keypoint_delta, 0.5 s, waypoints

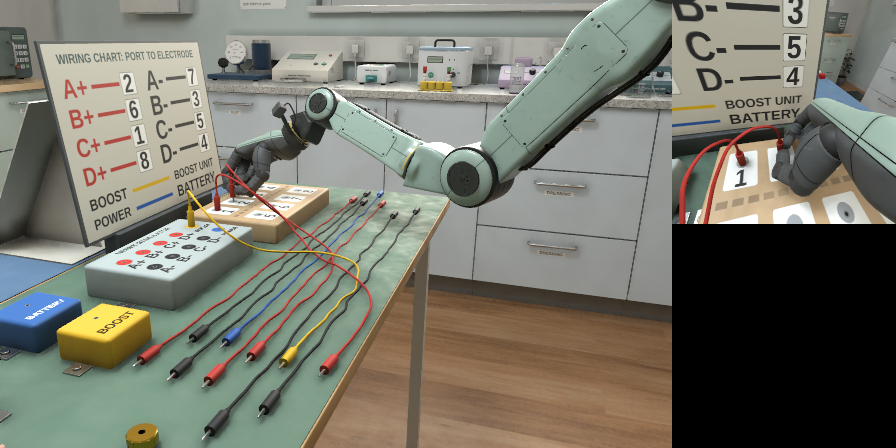R -207 312 1161, -41 84 -36, -69 -3 73, 0, tips 24 44 128, 25 68 131, 8 54 75, -14 52 67. Base. Camera 1084, 0 30 95, 100 -1 0

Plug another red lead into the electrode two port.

R500501500500500499500500499t500511494i502488493m500500500r500501499 B500500500
